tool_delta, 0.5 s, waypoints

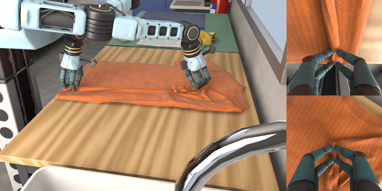R 212 466 965, 30 95 12, 35 0 -93, 0, tips 19 -11 129, 19 6 127, -19 8 128, -19 -9 129. L -277 467 962, -18 98 4, -20 0 -98, 7, tips 18 12 130, 19 -11 130, -19 -11 130, -19 10 130. Base. Camera 1335, 0 47 88, 100 1 0

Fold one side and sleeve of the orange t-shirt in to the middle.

R500500500500500500524t500491502i500514504m500513503r500488502 L500501499501499500516t500508501i500491501m500490502r500510502 B500500500
